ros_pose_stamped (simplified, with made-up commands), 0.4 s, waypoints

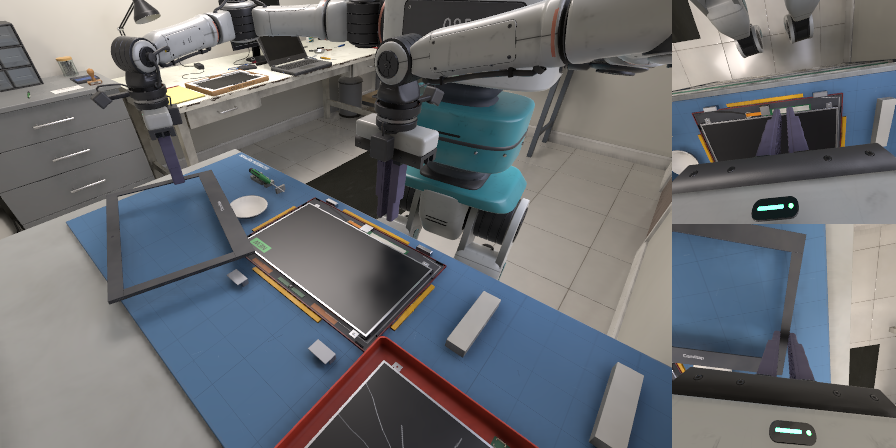R 462 -493 59, 0 -1 -100, -42 -91 1, 15. L 329 -8 76, 1 -1 -100, 11 99 0, 11. Base. Camera 793 226 443, -63 -48 -61, -59 80 -2
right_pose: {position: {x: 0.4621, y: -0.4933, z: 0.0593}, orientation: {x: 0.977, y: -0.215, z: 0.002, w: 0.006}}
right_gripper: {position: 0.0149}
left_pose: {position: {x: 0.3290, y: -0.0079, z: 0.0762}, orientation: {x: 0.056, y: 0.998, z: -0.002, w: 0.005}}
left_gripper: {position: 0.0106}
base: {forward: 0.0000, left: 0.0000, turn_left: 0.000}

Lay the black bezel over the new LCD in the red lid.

right_pose: {position: {x: 0.4329, y: -0.3961, z: 0.0596}, orientation: {x: 0.987, y: -0.158, z: 0.001, w: -0.001}}
right_gripper: {position: 0.0000}
left_pose: {position: {x: 0.3677, y: 0.0848, z: 0.0879}, orientation: {x: 0.055, y: 0.998, z: 0.000, w: 0.004}}
left_gripper: {position: 0.0000}
base: {forward: 0.0000, left: 0.0001, turn_left: 0.000}
